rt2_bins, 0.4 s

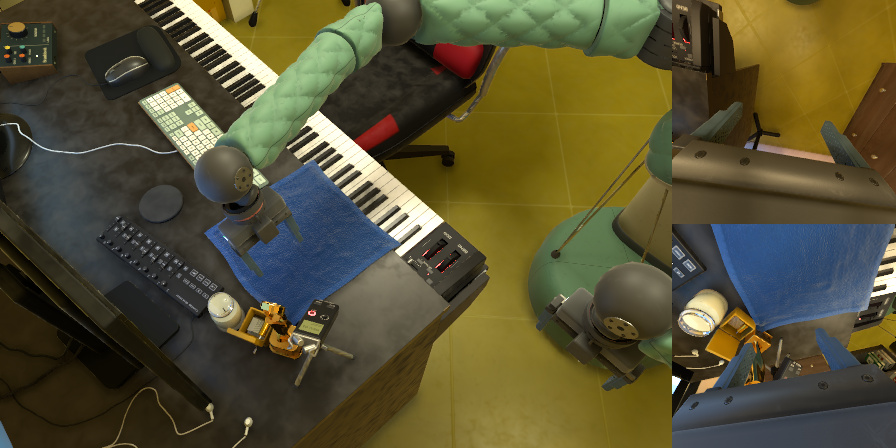R 923 -440 152, -8 28 -96, -100 -4 7, 85. L 695 21 196, 0 0 -100, 0 100 0, 110. Camera 1074 -8 993, -28 -42 -87, -76 64 -7

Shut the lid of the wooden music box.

0 187 143 118 136 122 183 58 128 128 128 128 128 128 0
